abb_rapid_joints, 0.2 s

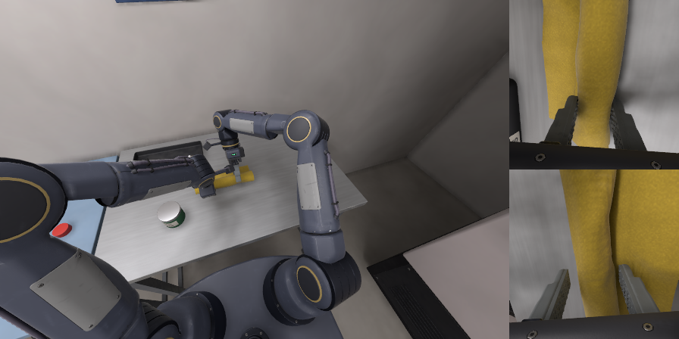R joints -5 55 22 66 -23 99 -57, 472 -78 29, -50 -1 -87, 87 1 -50, 52. L joints -35 30 -4 112 -53 36 -19, 462 37 26, 43 1 -90, -90 0 -43, 34. Torso joints 430. Base. Camera 46 -23 579, 61 -19 -77, -29 -96 0
T_ROB_R: MoveAbsJ [-4.8,54.8,22.3,65.7,-22.5,98.7,-57.1], vmax, fine, tool0;
T_ROB_R: g_MoveTo 51.7;
T_ROB_L: MoveAbsJ [-35.1,30.3,-3.5,112.4,-52.6,36.5,-19.0], vmax, fine, tool0;
T_ROB_L: g_MoveTo 33.8;
Set_torso [429.8];
Set_base [0.0,0.0,0.0];

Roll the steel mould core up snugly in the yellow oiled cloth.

T_ROB_R: MoveAbsJ [-5.6,43.8,22.3,81.0,-28.6,80.2,-52.9], vmax, fine, tool0;
T_ROB_R: g_MoveTo 52.0;
T_ROB_L: MoveAbsJ [-23.4,35.6,6.0,97.8,-32.4,53.6,-41.3], vmax, fine, tool0;
T_ROB_L: g_MoveTo 24.7;
Set_base [0.2,0.0,0.0];
